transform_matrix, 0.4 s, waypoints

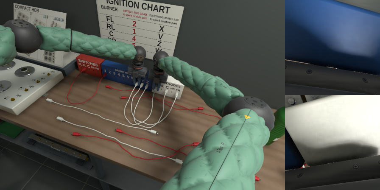R 946 -211 54, 1 0 -100, -4 -100 0, 19. L 951 -81 54, 1 0 -100, -3 -100 0, 19. Base. Camera 231 -292 663, 71 16 -69, 29 -96 7
right matrix: 0.999 -0.038 0.010 0.946 -0.038 -0.999 0.003 -0.211 0.010 -0.004 -1.000 0.054; gripper: 0.019
left matrix: 0.999 -0.035 0.010 0.951 -0.035 -0.999 0.001 -0.081 0.010 -0.001 -1.000 0.054; gripper: 0.019
base: 0.000 0.000 0.000

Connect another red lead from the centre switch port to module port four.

right matrix: 0.990 -0.139 0.013 0.937 -0.139 -0.990 -0.005 -0.230 0.013 0.003 -1.000 0.091; gripper: 0.028
left matrix: 0.999 0.044 0.011 0.942 0.044 -0.999 0.003 -0.078 0.011 -0.002 -1.000 0.091; gripper: 0.028
